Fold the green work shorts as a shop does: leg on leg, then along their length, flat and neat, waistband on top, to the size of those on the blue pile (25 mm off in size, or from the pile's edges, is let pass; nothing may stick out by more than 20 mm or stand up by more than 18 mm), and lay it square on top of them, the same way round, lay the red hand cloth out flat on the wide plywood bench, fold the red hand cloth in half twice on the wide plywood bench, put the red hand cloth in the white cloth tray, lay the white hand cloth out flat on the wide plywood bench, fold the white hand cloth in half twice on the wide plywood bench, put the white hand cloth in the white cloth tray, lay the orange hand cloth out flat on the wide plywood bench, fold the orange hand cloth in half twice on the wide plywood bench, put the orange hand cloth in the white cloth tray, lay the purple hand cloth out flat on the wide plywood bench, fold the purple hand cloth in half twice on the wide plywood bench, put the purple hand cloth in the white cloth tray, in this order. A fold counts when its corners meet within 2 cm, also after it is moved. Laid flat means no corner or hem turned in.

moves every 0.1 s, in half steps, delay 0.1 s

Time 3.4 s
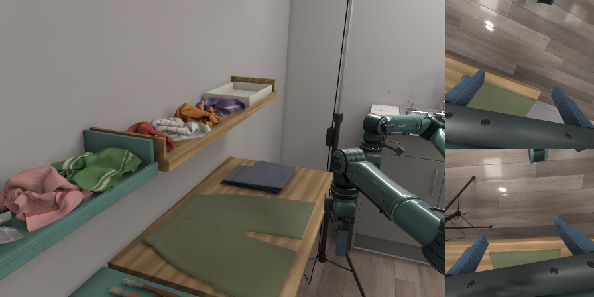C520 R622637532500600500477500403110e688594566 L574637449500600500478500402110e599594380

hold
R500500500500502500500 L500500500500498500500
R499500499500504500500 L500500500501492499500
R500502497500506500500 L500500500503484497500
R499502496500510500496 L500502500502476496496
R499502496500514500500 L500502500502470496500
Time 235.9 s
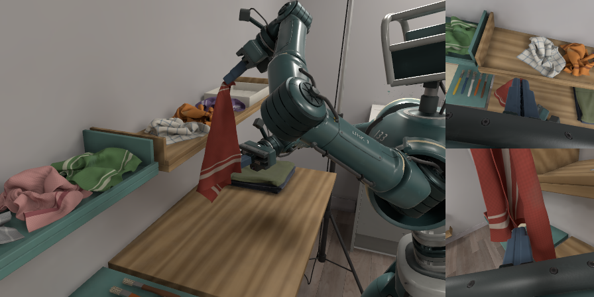C520 R504601481423518439438500579000e593605571 L501540479434567532544500590002e528538395

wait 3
R503498503
R507498504
R510496507
R512496510
R514494512
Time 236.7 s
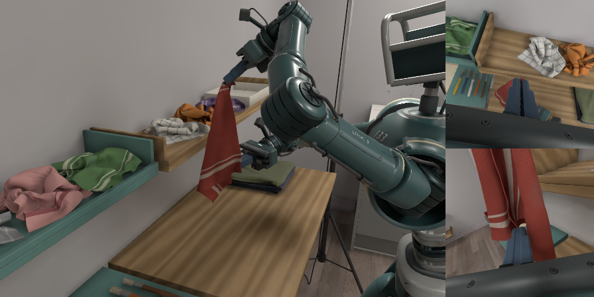C520 R505600481423518439438500579000e594605572 L501540479434567532544500590002e528538395

R514494512
R512494510
R511494509
R508496506
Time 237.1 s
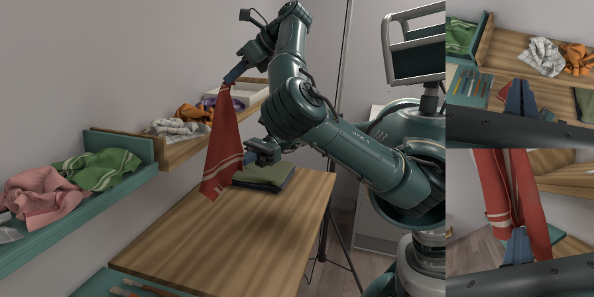C520 R508599484423518439438500579000e597604575 L501540479434567532544500590002e528538395

R505498506
R503498503
hold
hold
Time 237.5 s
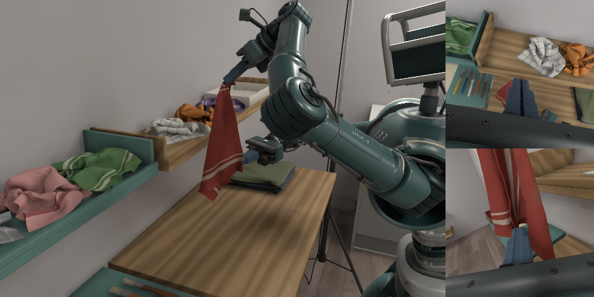C520 R510598485423518439438500579000e598604576 L501540479434567532544500590002e528538395

hold
hold
hold
hold
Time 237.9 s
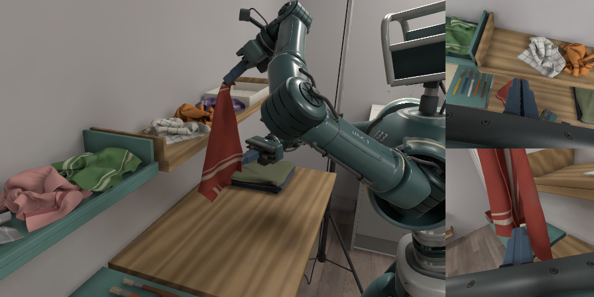C520 R510598485423518439438500579000e598604576 L501540479434567532544500590002e528538395

hold
hold
hold
hold
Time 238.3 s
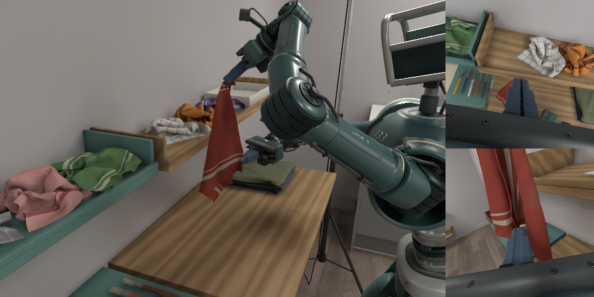C520 R510598485423518439438500579000e598604576 L501540479434567532544500590002e528538395

hold
hold
hold
hold
hold
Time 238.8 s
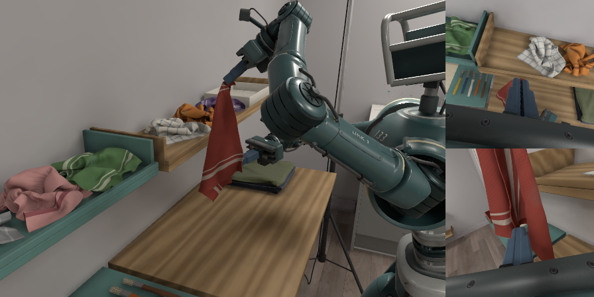C520 R510598485423518439438500579000e598604576 L501540479434567532544500590002e528538395

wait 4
R503502503500500500524
R506506503
R507506504
R507504504
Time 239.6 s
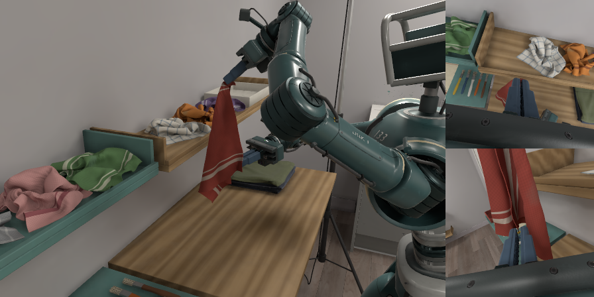C520 R510599486423518439438500579010e599604576 L501540479434567532544500590002e528538395

hold
hold
hold
hold
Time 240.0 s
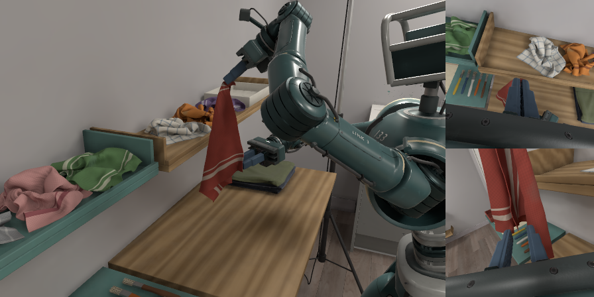C520 R511599486423518439438500579024e600605576 L501540479434567532544500590002e528538395

hold
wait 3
R499502499500500500488
R497504494
R493506490
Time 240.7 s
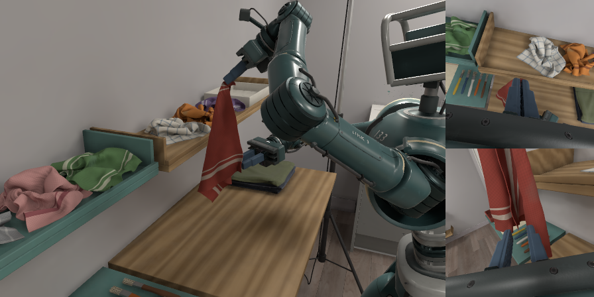C520 R511599486423518439438500579022e600605576 L501540479434567532544500590002e528538395

R489506488
R488506487
R486506488
R486504488
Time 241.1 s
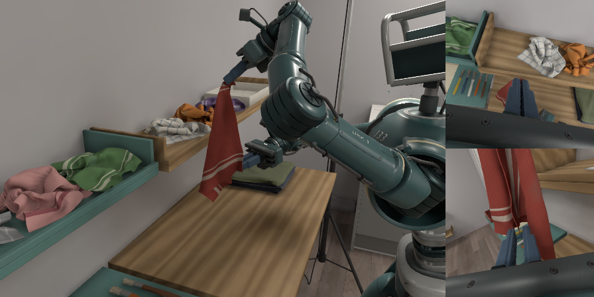C520 R509601484423518439438500579012e598606574 L501540479434567532544500590002e528538395

R488502490
R490502493
R493502493e492494497
Re496492501
